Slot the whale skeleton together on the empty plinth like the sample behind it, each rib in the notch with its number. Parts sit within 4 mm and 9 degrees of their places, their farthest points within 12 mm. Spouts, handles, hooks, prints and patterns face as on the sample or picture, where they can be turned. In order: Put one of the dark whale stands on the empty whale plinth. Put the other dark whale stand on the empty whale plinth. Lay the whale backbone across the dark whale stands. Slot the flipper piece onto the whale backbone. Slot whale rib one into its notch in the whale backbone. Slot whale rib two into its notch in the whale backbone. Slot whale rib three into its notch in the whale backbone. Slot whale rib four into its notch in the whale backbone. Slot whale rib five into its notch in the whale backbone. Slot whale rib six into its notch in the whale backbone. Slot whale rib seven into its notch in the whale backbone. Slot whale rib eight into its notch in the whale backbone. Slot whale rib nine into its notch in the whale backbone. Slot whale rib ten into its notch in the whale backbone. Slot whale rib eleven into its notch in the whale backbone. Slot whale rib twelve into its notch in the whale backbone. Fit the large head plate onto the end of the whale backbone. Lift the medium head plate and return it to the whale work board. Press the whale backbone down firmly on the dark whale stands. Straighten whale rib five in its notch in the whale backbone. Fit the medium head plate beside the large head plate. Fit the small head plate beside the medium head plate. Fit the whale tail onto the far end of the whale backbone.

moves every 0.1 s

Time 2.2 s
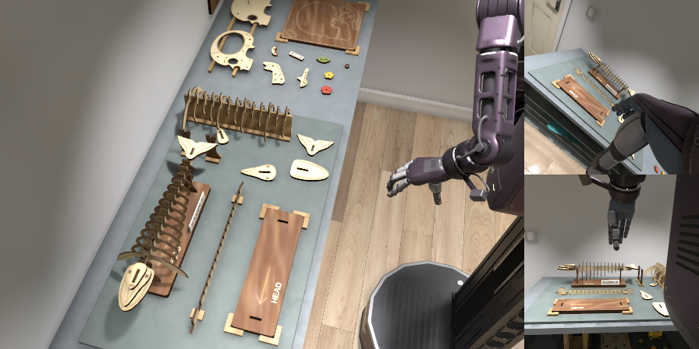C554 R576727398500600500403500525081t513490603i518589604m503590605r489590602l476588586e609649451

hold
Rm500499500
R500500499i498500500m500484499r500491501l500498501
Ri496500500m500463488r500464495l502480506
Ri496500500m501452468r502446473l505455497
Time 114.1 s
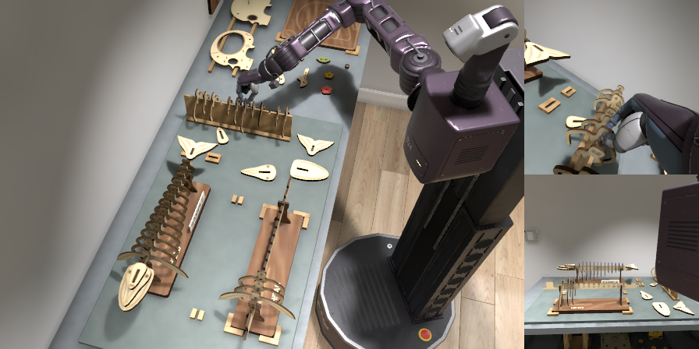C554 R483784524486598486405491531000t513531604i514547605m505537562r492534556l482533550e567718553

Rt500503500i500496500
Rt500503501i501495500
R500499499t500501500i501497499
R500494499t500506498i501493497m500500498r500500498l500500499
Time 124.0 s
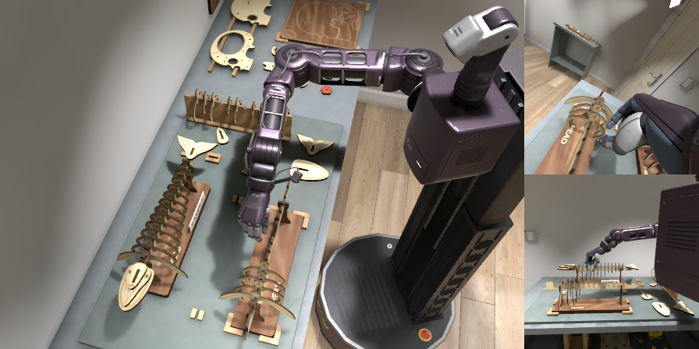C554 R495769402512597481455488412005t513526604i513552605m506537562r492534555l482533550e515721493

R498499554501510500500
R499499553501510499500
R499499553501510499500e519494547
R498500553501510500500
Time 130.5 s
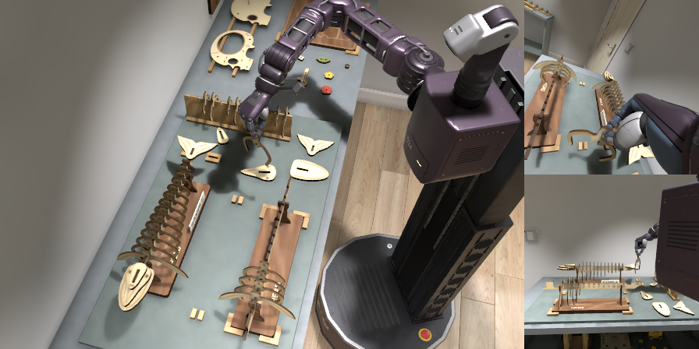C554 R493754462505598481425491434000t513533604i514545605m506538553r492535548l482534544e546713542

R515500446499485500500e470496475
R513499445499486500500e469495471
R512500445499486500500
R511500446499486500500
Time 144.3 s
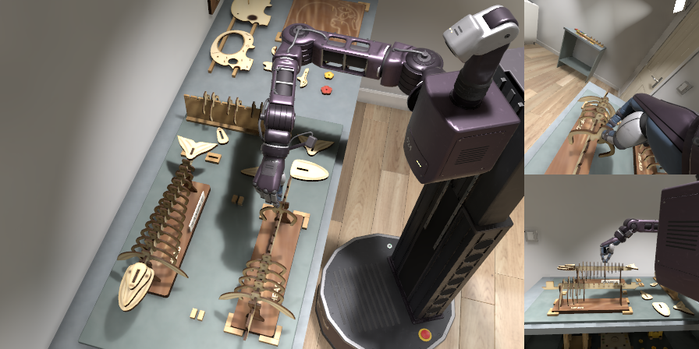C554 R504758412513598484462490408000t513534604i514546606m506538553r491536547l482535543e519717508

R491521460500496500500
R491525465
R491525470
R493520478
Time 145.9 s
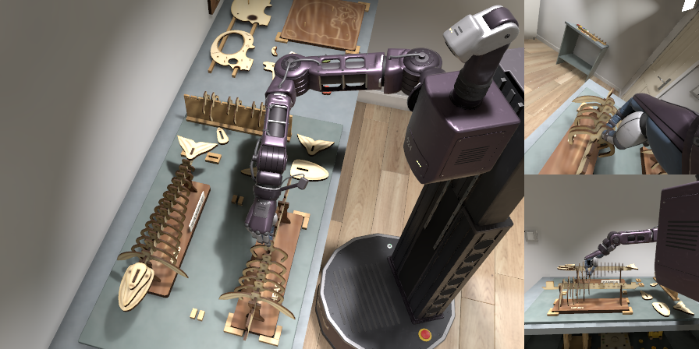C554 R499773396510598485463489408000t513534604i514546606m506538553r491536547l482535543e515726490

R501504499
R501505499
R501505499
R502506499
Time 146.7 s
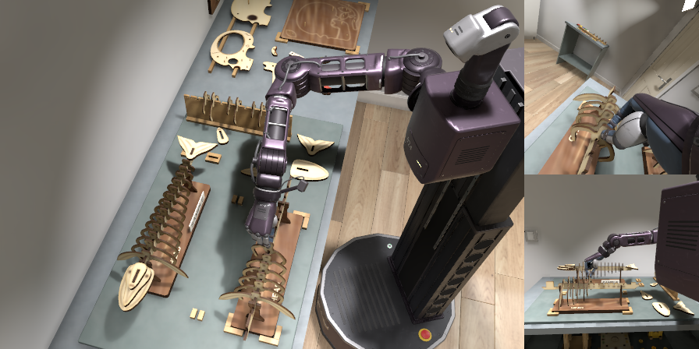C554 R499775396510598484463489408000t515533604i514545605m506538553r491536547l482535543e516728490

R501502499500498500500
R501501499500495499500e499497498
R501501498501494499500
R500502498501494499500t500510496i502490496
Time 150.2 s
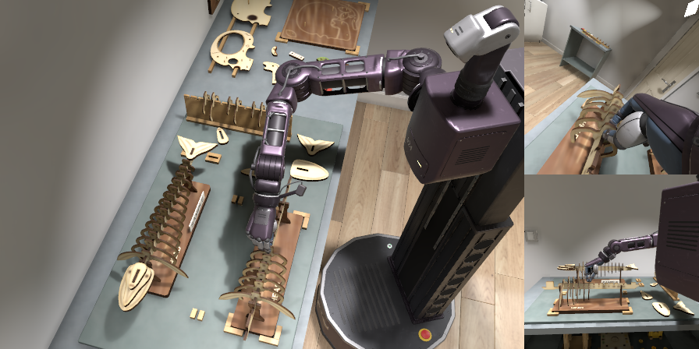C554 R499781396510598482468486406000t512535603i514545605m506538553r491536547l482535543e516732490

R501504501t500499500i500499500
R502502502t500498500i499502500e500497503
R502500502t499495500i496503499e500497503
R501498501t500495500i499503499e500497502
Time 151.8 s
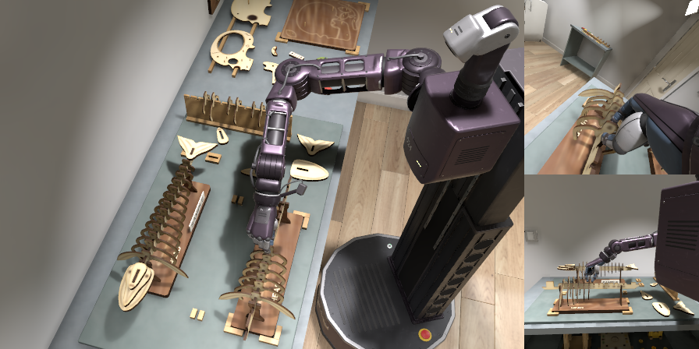C554 R500781397510598483468487406003t513530603i513552605m506538553r491536547l482535543e516731491

R502491499
R501481501
R500470504500501500500i500498500
R499469515500504500500
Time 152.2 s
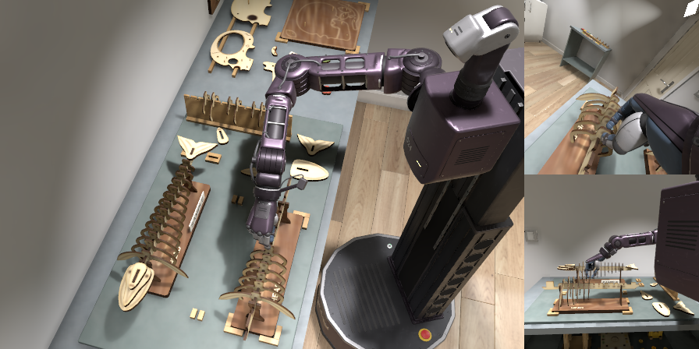C554 R500774398510598483467487406002t513530603i513551605m506538553r491536547l482535543e516727492

R498480533500508500500i500499500m500500502r500500501l500500501
R496491546500511499500t500498501i500501500m500497504r500498503l500499503e511492544
R495496551500511499500m500499506r500498505e515493547
R495498551501511499500t500498501i500502500m500500503r500499503l501498504
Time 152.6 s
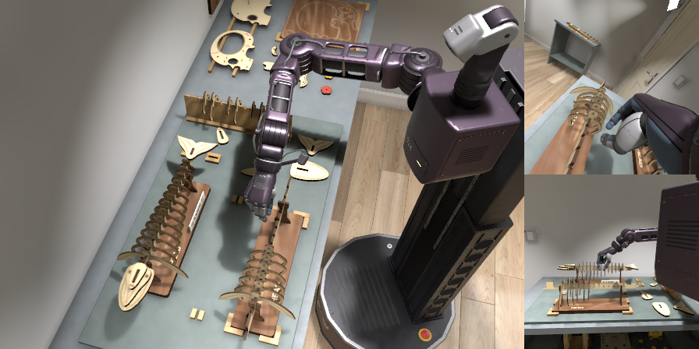C554 R498769415508598481454487412002t512528604i513551605m506536557r491534550l481534545e520723508

R495500550501512499500m500500502r500500502l500500503
R495499550501512499500t500499500m499500502r500500502
R496499551501512499500l500500501
R495499550501512499500r500500502l501500501
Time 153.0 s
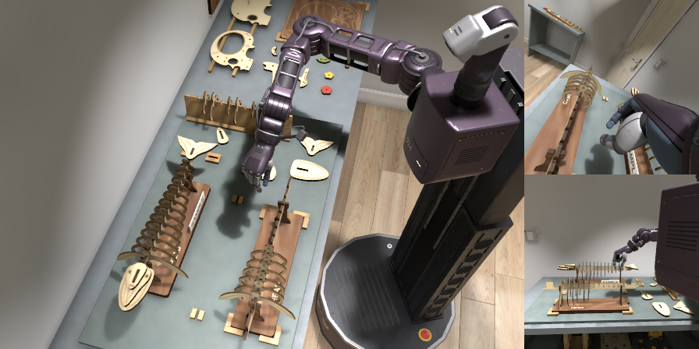C554 R495768436506598481440489421004t512527604i513552605m505536559r491534553l481534548e530722526

R495499550501512499500m500500502r500500502
R494499550500512499500e530493531
R493499550500512499500m500500502r500500502l500500501e531493529
R491499550501513499500e530492526
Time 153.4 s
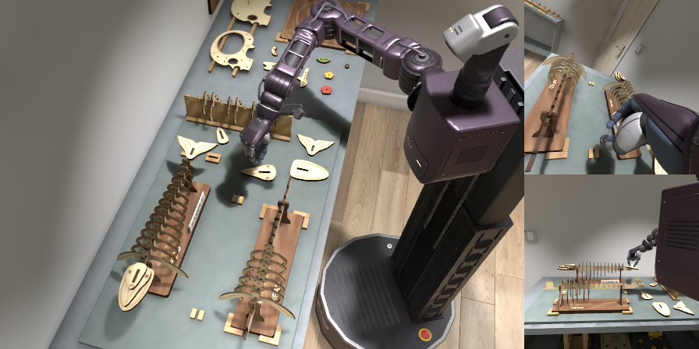C554 R492768458504598480427489433005t512527604i513552605m505536561r491534555l482534549e542720539

R489500549501515499500
R487500548501516499500l500499500
R484501548501517500500
R482501545500518500500
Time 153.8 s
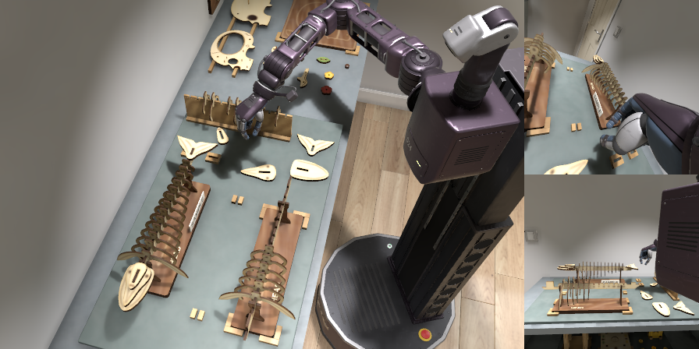C554 R487768479501598480413491451005t512527604i513552605m505536562r491534556l482533550e553718546

R480502543500519500500l501500500
R479502540501519500500
R479502539501518500500
R479502538500518500500
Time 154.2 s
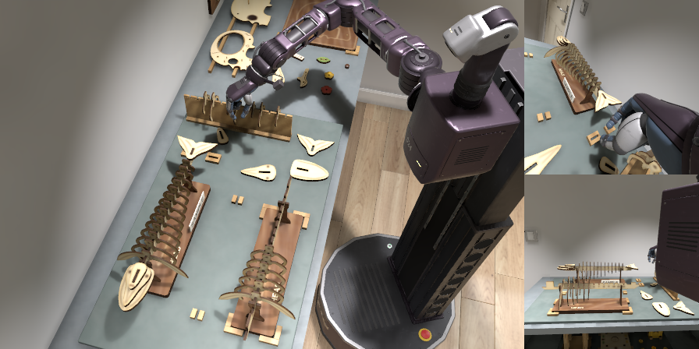C554 R478769497496598481403491476005t512527604i513552605m505536562r491534556l482533550e557718549

R479502538500519500500
R479502537501519500500
R478502537501519501500
R478502538500519501500
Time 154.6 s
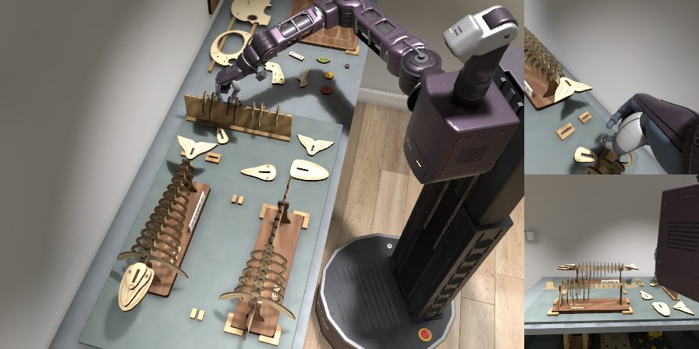C554 R468770513491598482400491503005t512527604i513552605m505536562r491534556l482533550e556719548

R479502538500518500500e492499496
R481505534501517500500e489500494
R483511529501515500500e488502493
R488518520501510501500
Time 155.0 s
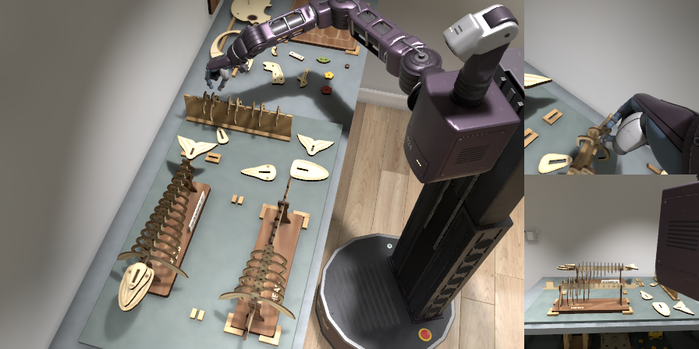C554 R460773528487598485404492527005t512527604i513552605m505536562r491534556l482533550e552719546

R495522509501505501500
R500523501
R501519499
R501511499500500500500
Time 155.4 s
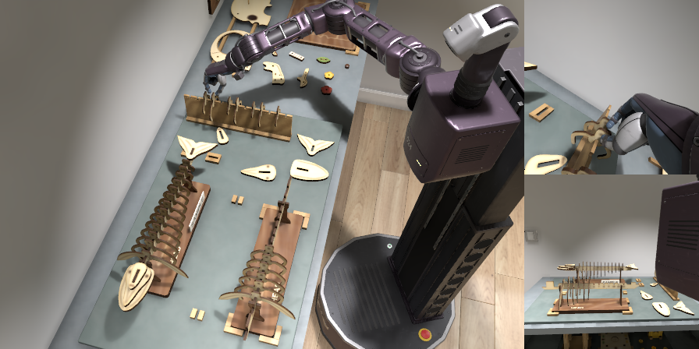C554 R458782531486598486406491531005t512527604i513552605m505536562r491534556l482533550e550722544

R501504499
hold
hold
R500501498t500504500i500496500
R499502498
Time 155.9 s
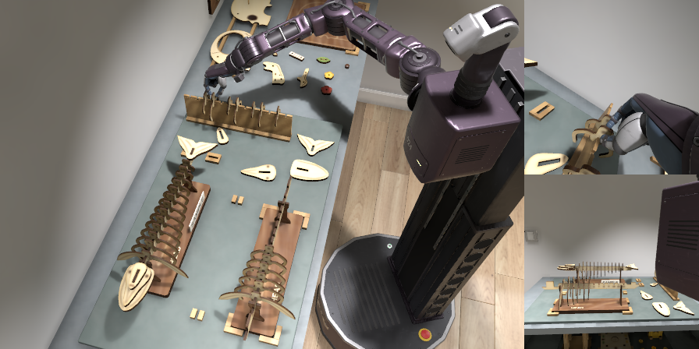C554 R459783531486598486405491531005t512527604i513552605m505536562r491534556l482533550e550722544

R499502499i500495500
R500500499t500504500i500495500
Ri501495500
Rt500503501i501495500
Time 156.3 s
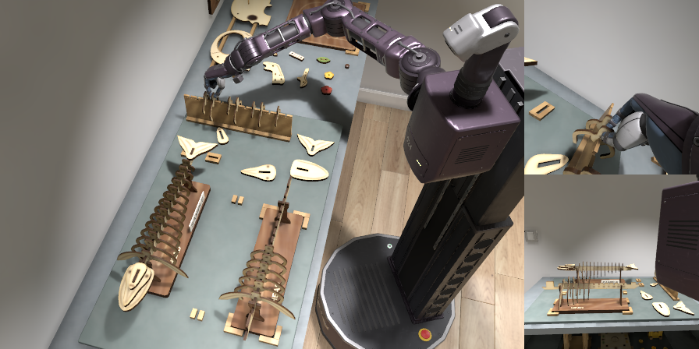C554 R458784530486598486405491531000t512532604i513546606m505536562r491534556l482533550e549723544

Rt500501500i500497499
R501498499t501506497i501493497m500500499r500500499l500500499
R501494499t502511495i502489495m500500497r500500497l500500498
R501487499t502513495i502492496
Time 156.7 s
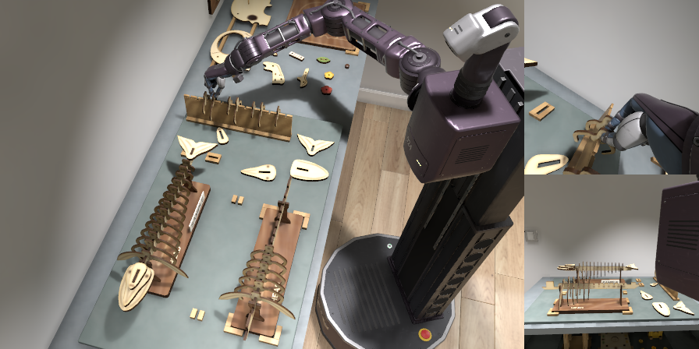C554 R458783530486598486405491531000t512530605i514542605m505536561r491534555l482533549e549722544

R501478499t502514495i501494497m500500497l501500498
R501469499t502512496i501495497m500500497r500500498l501501498
R501459499i501495497r500500498
R502453496500499500500i501495497m500500497r500500498l500500498
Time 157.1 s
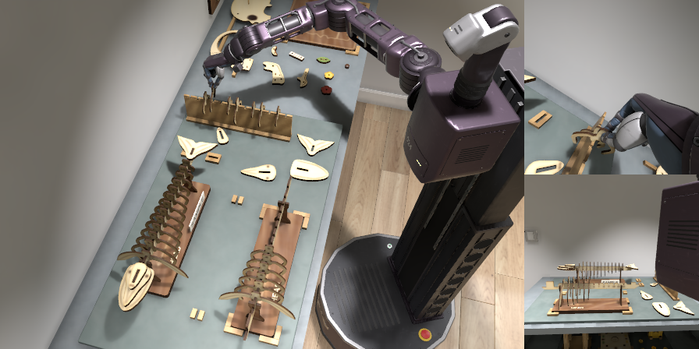C554 R458774530486598486406491531000t512530605i515542605m505536557r492534552l483533547e551719546

R508456486500494500500
R515466475500488500500t502513496i500495497m500500498r500500498l500500498
R520481467500484500500
R522493461500482500500i500495497m500501498r500501498l500501498
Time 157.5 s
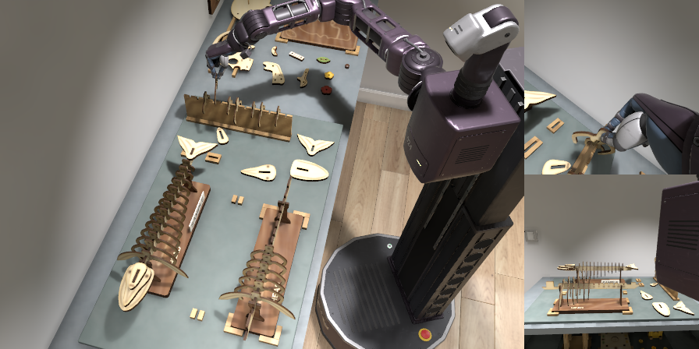C554 R463757522488598484402491518000t512530605i514542605m505536555r492534550l482534544e555716548

R523499459500481500500
R524500459500481499500
R524500459500481499500i501495497m500501499r500501498l500501499
R523500459499480500500
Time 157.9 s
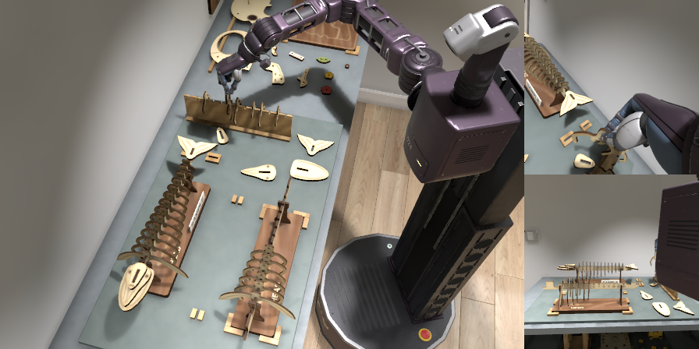C554 R473757505493598482401491490000t512530605i514542605m505537553r492535548l482534543e558716549

R523500459499481500500
R524500458500481500500
R523500457500481499500
R523500456500480499500
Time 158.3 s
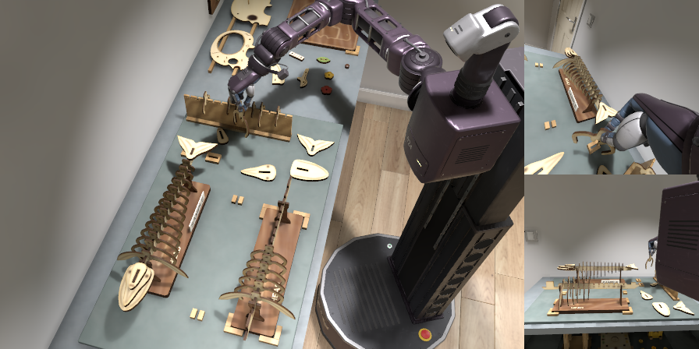C554 R482757488498598481407491464000t512530605i514542605m505538553r492535547l482535543e556716548

R522500454500481500500
R521500452499481500500
R520500450499482500500e479496488
R519499450500483500500e476493485
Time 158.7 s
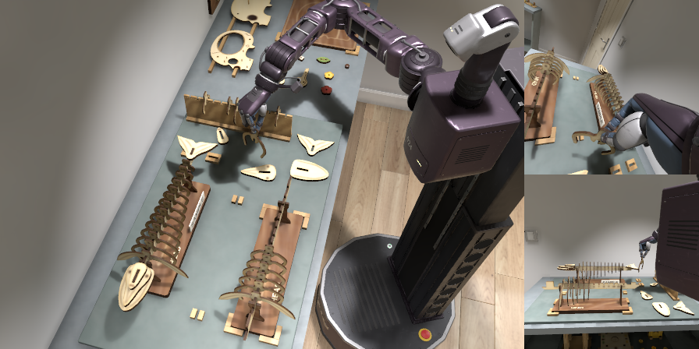C554 R491757468503598481421491440000t512531605i514542605m505538553r492535547l482535543e549717544

R517499449500484500500
R516500448500484500500
R515500448499484500500t503513495i501495497r500501500
R515500448499485500500
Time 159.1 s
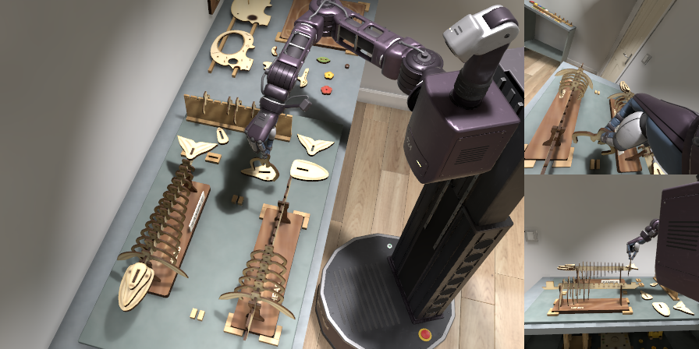C554 R498757447507598482437491423000t512531605i514542605m505538553r492535547l482535543e537716534

R515499448499486500500
R514500448500486500500
R513502448500486500500e474501462
R510505450499488500500e477500460
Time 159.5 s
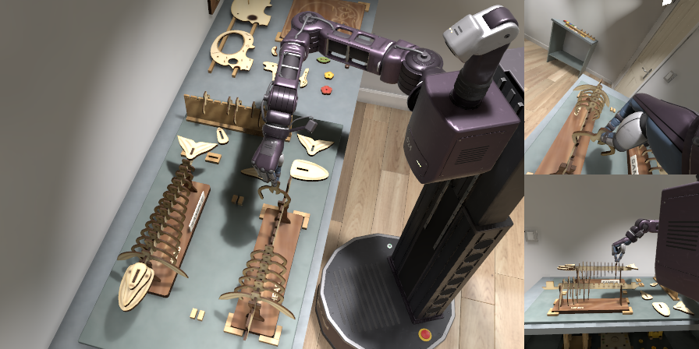C554 R503758426511598484454491412000t513531604i514542605m505538553r492536547l482535543e525717519

R505511453499491501500
R499518457500495501500
R494523463500498500500
R492524469i501496497
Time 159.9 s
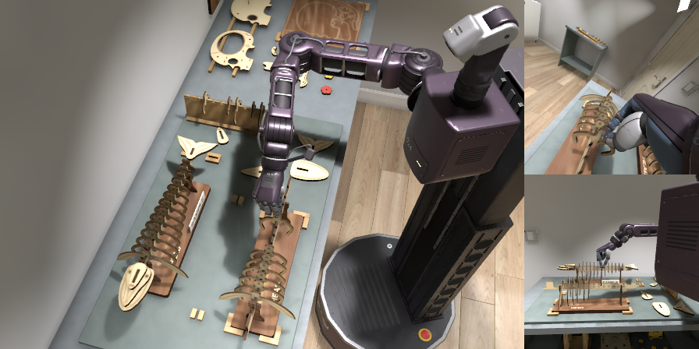C554 R503764408513598485462491408000t513531604i514542605m505538553r492536547l482535543e517721502

R494519478
R496512486t503514495i501494497
R499505493t502511496i501491496
hold
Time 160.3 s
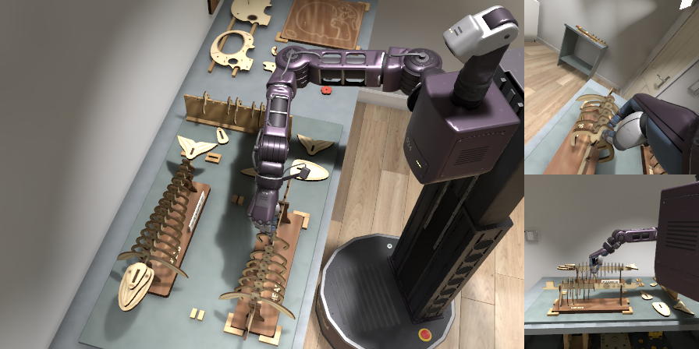C554 R501770402513598484462490408000t514535603i514546606m505538553r492536547l482535543e516725496

R501500499t502508497i502489496
hold
R501500499499499501500
R501502501494496502500
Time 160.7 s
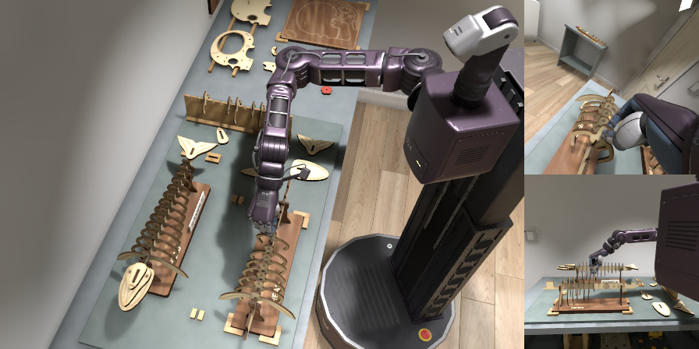C554 R501770401512598483463488408000t514534603i514546605m505538553r492536547l482535543e516725496

R500505502490493503500
R500505502492494503500
R501504501
R501503499
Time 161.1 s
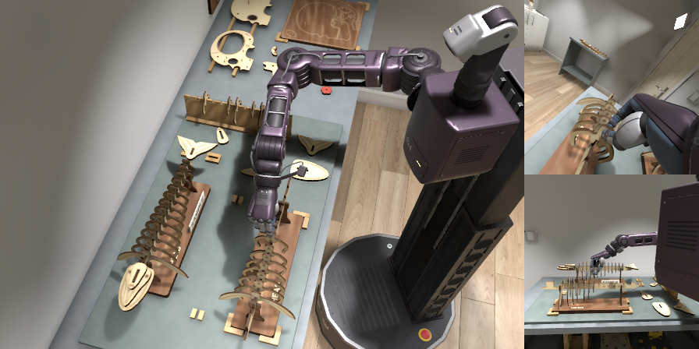C554 R500772402510596475470479407000t514534603i514546605m505538553r492536547l482535543e518729499

R501504499
R501504499
R501505500
R502506500
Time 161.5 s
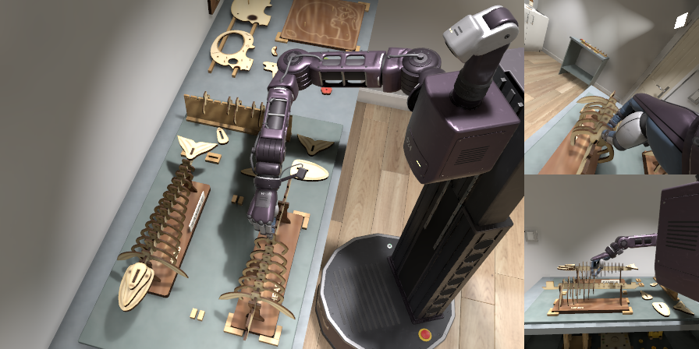C554 R500774402511596475470479407000t514534603i514546605m505538553r492536547l482535543e518730499

R502506499
hold
R501503499
hold
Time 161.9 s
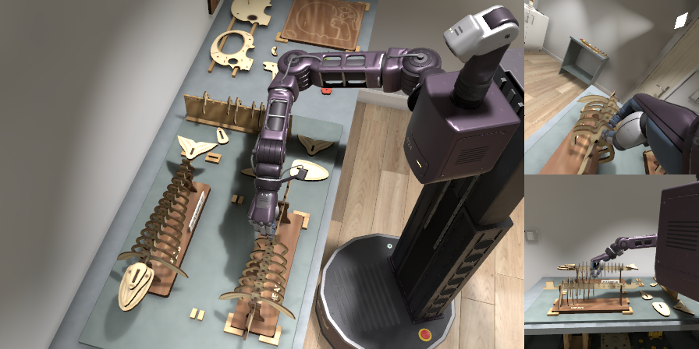C554 R501775402510596475470479407000t514534603i514546605m505538553r492536547l482535543e518731499

Rt501508497
Rt500511496i502487495
R501503499501499499500t502518492i504480490m500500501l500500501
R501505499501497499500t502520490i504477488
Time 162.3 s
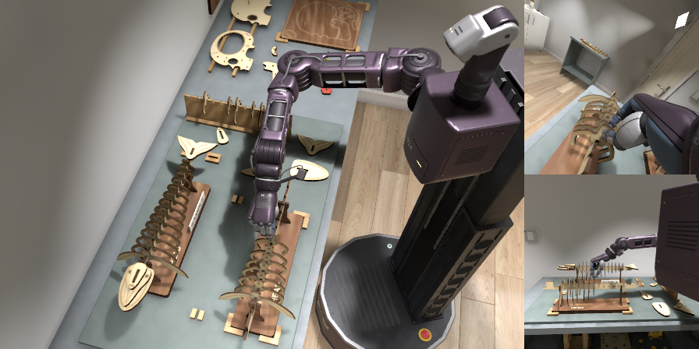C554 R501776402511596475470480407000t513535603i514545605m505538553r492536547l482535543e518731499

R501506499
R501506499m500500499
R501506499i504477488l500500499
R501506499t503519491
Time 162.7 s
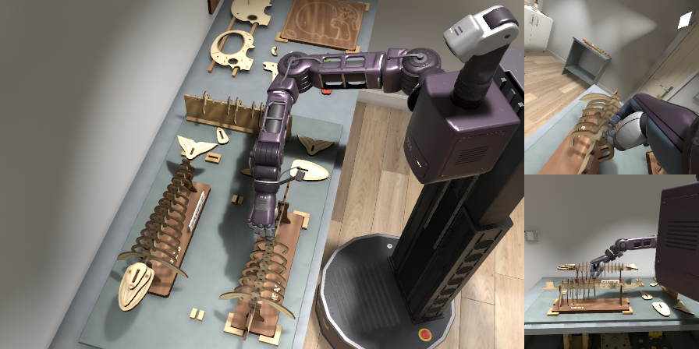C554 R500778402512596476472480406000t513535603i514545605m505538553r492536547l481535543e518732498

R501506499
R502507500
R502508500
R501507499
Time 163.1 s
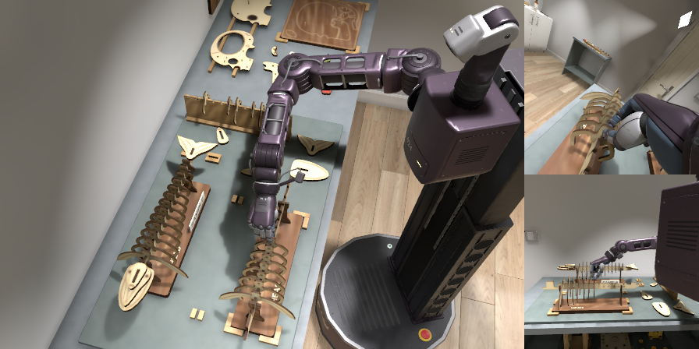C554 R500779402512596475472480406000t513535603i514545605m505538552r492536547l481535542e518733498

R501505499
hold
hold
R502502500t501510496i502488495
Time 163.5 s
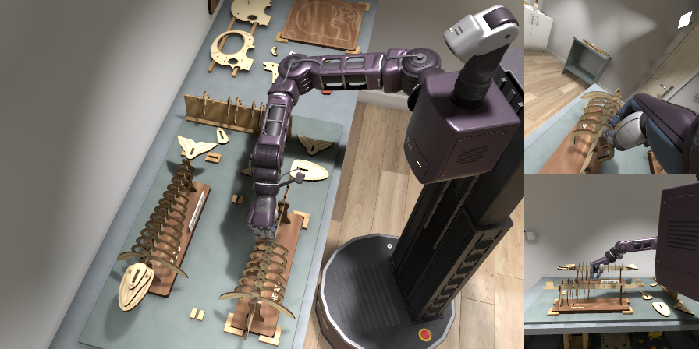C554 R500780402512596475472480406000t513535603i514545605m505538552r492536547l481535542e518733498

R502501501t501500500i500499500
Rt500498500i500502500
R502500501t500495500i500503499
R502500501i500502499
